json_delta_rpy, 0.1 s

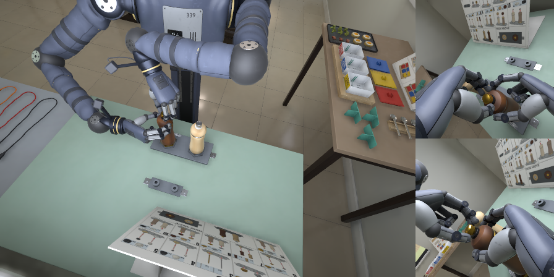R 348 -56 150, -50 86 0, 86 50 1, 47, tips 15 13 124, 23 75 125, 7 75 125, -10 43 56, -22 41 51. L 345 -54 187, 0 0 -100, -75 -67 0, 24, tips 15 -27 124, 24 -66 125, 6 -66 125, -10 -41 66, -21 -39 60. Base. Camera 788 42 711, -55 8 -83, 1 100 9

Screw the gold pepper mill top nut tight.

{"right": {"grip": 0.33}, "left": {"grip": 0.20, "thumb": {"thumb_x": -0.1, "thumb_y": -4.1, "thumb_z": 0.0}, "index": {"index_x": 0.0, "index_y": 3.3, "index_z": 0.0}, "middle": {"middle_x": 0.0, "middle_y": 3.3, "middle_z": 0.0}}}
